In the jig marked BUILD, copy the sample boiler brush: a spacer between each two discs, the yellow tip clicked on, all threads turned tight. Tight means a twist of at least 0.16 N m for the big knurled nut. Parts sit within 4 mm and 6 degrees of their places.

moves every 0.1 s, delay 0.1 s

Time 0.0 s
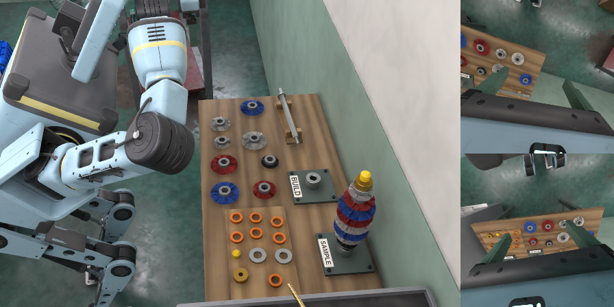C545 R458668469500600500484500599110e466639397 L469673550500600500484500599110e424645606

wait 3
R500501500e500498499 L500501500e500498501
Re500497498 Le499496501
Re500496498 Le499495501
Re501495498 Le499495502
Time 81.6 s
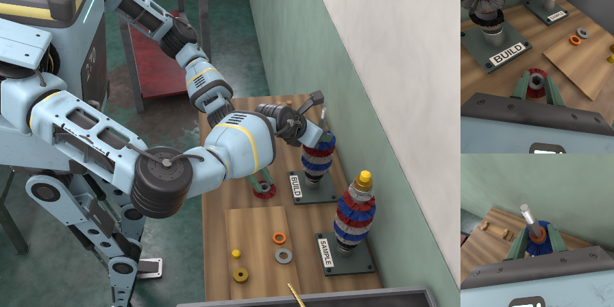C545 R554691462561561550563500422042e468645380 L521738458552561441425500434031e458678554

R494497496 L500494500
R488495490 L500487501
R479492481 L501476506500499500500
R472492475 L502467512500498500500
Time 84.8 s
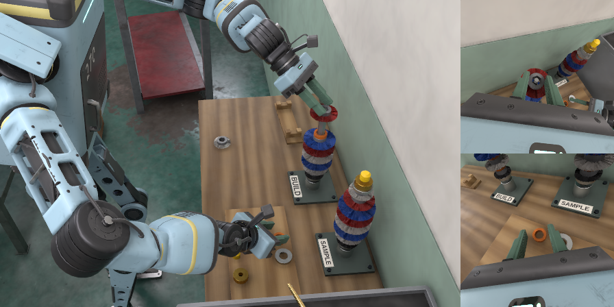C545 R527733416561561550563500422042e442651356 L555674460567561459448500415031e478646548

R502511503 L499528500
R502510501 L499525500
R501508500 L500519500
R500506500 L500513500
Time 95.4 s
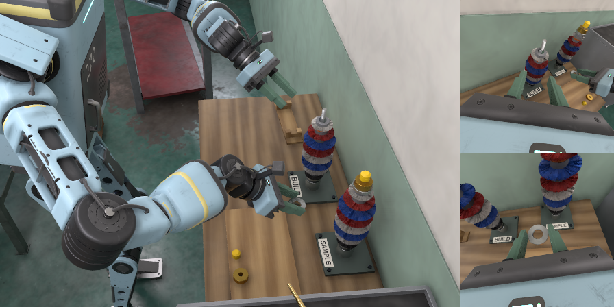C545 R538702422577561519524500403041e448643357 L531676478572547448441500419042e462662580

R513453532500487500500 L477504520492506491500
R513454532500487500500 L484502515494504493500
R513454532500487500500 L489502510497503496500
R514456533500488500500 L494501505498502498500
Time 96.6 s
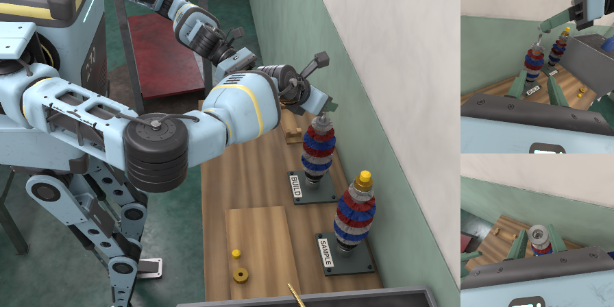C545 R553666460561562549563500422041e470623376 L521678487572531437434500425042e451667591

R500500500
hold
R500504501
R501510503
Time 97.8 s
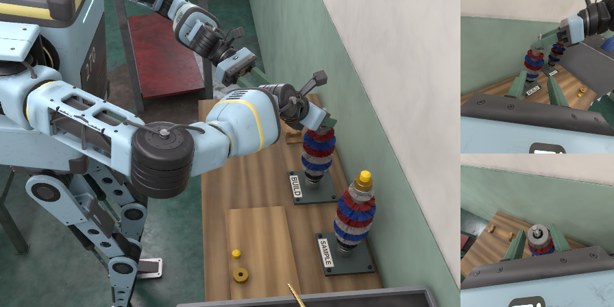C545 R554679461561562549563500422051e470630378 L521678487572531437434500425042e451667591

R500500500
hold
hold
R495497496
R489495491
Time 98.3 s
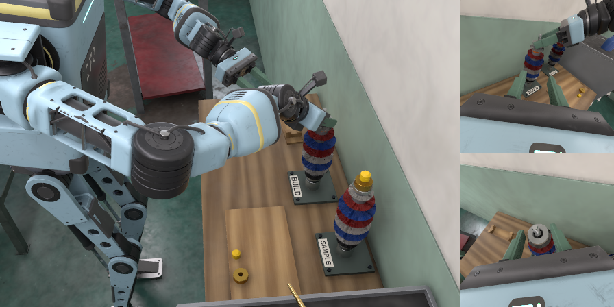C545 R553678461561562550563500422051e470630377 L521678487572531437434500425042e451667591

R480491482500501500500
R473491476500502501500
R473497472498504503500
R476508471496507505493
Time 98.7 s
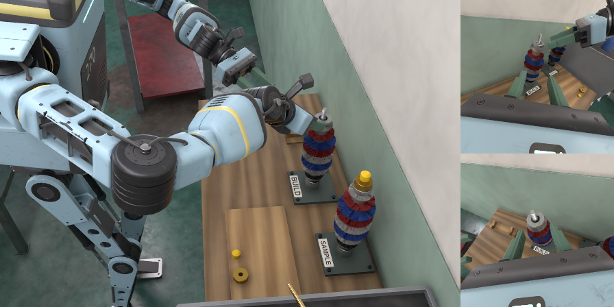C545 R543675451562563547560500420051e462628366 L521678487572531437434500425042e451667591

R478520469494511509500e487498485
R479530465493515512500e490500489
R478534461493518514500
R476538459493519515500
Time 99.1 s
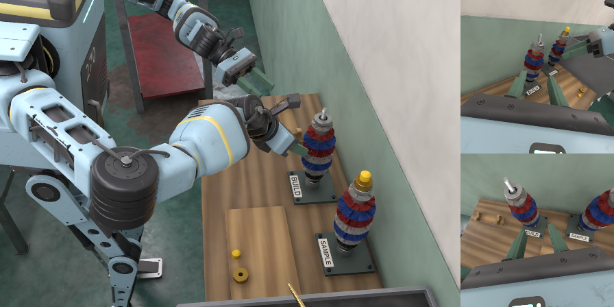C545 R533687436558577527542500409044e457629360 L521678487572531437434500425042e451667591

R476537460494519516500
R475537459495519517500
R475536460496519517500
R475536460497519517500
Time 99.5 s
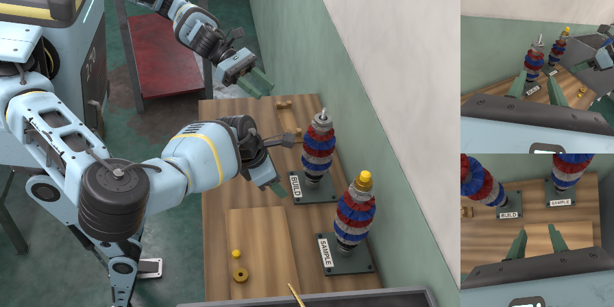C545 R523702419543590507515500401044e453631357 L521678487572531437434500425042e451667591

R474536461499519517500
R474536461500519516500
R473536462501519516500
R474534464502519516500e492506495
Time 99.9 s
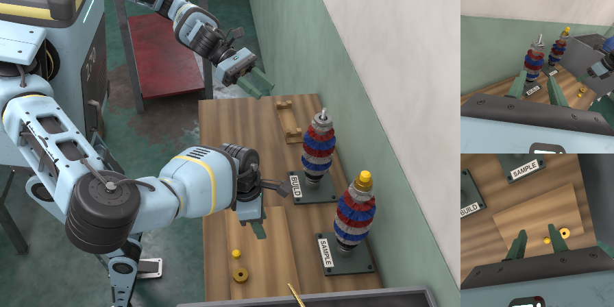C545 R511718402520598498486500401044e449635355 L521678487572531437434500425042e451667591

R477530468503517514500e494505496
R482524475503513511500
R487516483502509508500
R493509489501506505500
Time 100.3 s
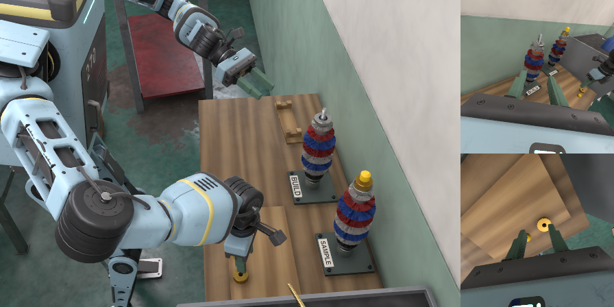C545 R503729391502600499466500406044e446637353 L521678487572531437434500425042e451667591

R497504495
hold
R500500500
hold
R500501500
R499506500
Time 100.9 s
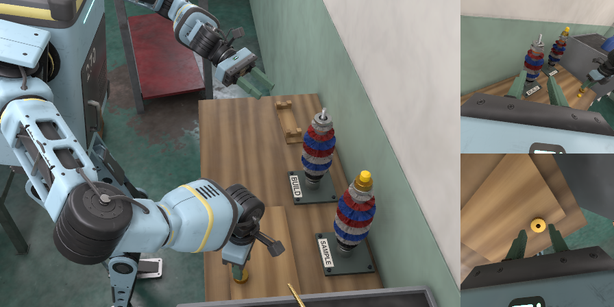C545 R502730390500600500464500407044e446638353 L521678487572531437434500425042e451667591

R498511500
R498515499
R499517499
R499515500
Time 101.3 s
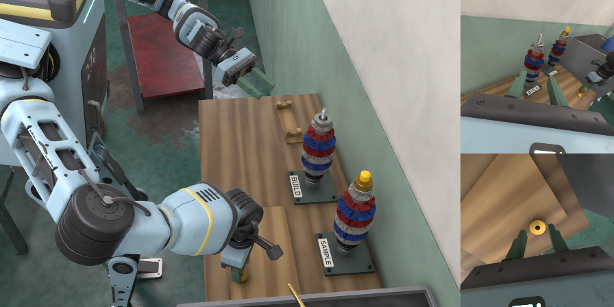C545 R502735390500600500464500407044e447640354 L521678487572531437434500425042e451667591

R499512500
R500506500
hold
hold
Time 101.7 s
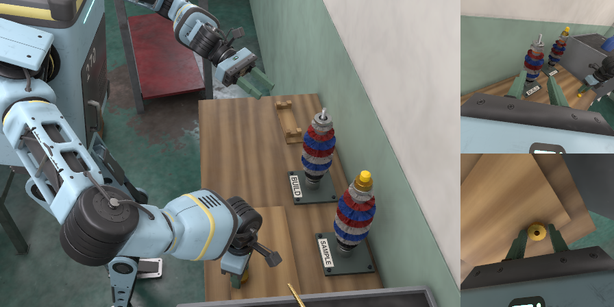C545 R501739390500600500464500407044e447642355 L521678487572531437434500425042e451667591

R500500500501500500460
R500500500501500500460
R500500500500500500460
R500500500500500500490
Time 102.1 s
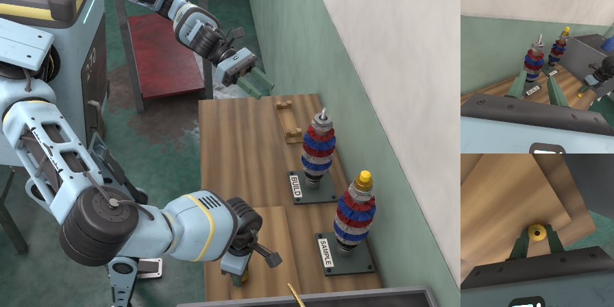C545 R502739390500600500464500407034e447642355 L521678487572531437434500425042e451667591

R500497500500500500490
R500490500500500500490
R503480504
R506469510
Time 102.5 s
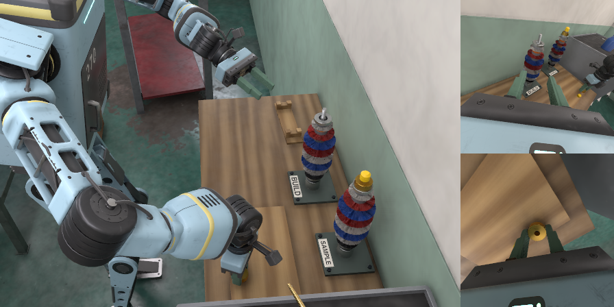C545 R502735390500600500464500407034e446640354 L521678487572531437434500425042e451667591

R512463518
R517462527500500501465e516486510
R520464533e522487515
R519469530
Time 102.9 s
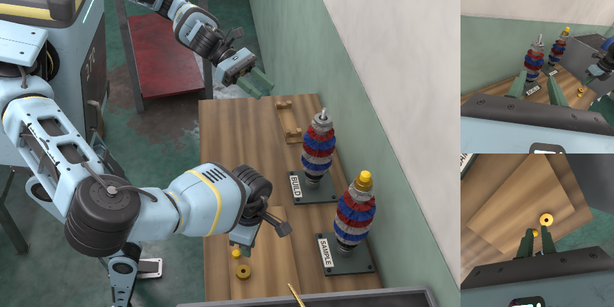C545 R509718401500600500464500407003e452634357 L521678487572531437434500425042e451667591

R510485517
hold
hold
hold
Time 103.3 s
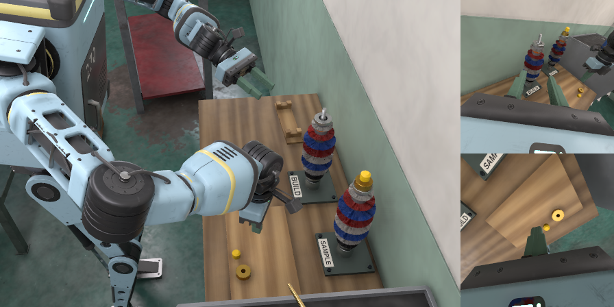C545 R511715405500600500464500407000e455634359 L521678487572531437434500425042e451667591

R498503497500500500540
R496508493500500500540
R492516485500500500540
R488522479500500500532
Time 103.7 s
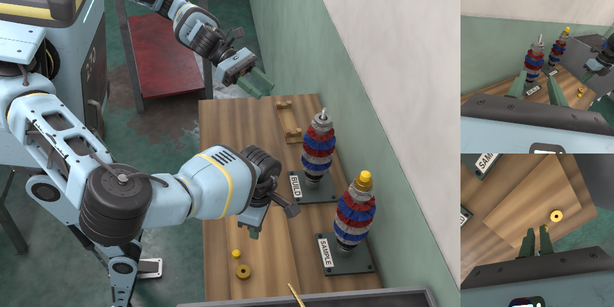C545 R509718402500600500464500407026e453635358 L521678487572531437434500425042e451667591

R486525476
R487524478
R490519483
R494512490
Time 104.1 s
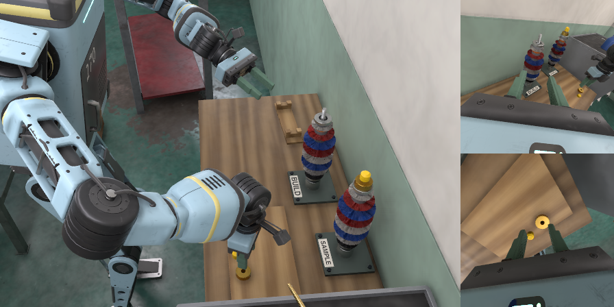C545 R504728393499600500464500407044e448638354 L521678487572531437434500425042e451667591

R498505495
R499501499
hold
hold
R500506500
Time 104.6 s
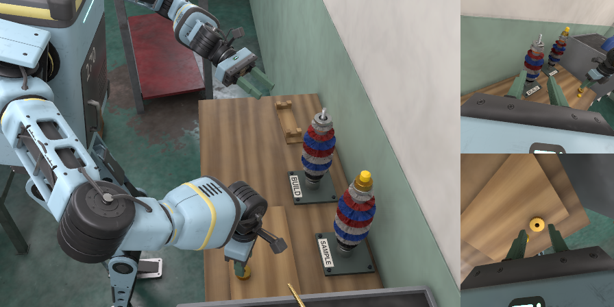C545 R503729392500600500464500407044e447638354 L521678487572531437434500425042e451667591

R499512501
R499517501
R500517501500500499500
R499516500
